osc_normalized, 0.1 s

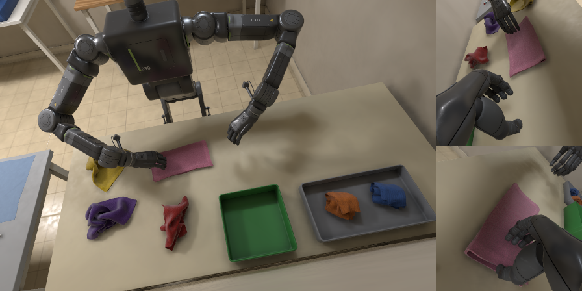R 365 -107 29, -1 5 -100, -16 99 5, 46, tips 15 16 124, 21 77 125, 4 78 125, -13 78 122, -28 80 110. L 341 292 117, 0 0 -100, -35 94 0, 46, tips 15 -16 124, 21 -77 125, 4 -78 125, -12 -78 122, -28 -80 110. Base. Camera 835 204 910, -50 -1 -87, 15 98 -10

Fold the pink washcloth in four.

[0.000, 0.005, 0.001, 0.000, 0.000, 0.000, 0.03, 0.000, 0.000, 0.000, 0.000, 0.000, 0.000, 0.000, 0.000, 0.000, 0.000, 0.000, 0.000, 0.000, 0.000, 0.000, 0.000, 0.000, 0.000, 0.000, 0.000, 0.000, 0.03, 0.000, 0.000, 0.000, 0.000, 0.000, 0.000, 0.000, 0.000, 0.000, 0.000, 0.000, 0.000, 0.000, 0.000, 0.000, 0.000, 0.000, 0.000]
